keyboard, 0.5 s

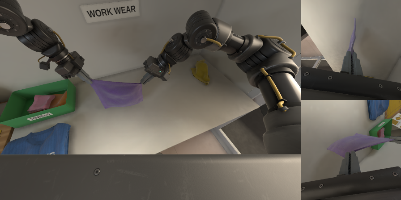R -32 353 349, -64 77 -2, -75 -63 -20, 2. L -294 350 348, 31 95 0, 0 0 100, 3. Base. Head 0 56. Camera 666, 0 83 56, 100 0 0

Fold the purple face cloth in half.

R> z2 L> x2
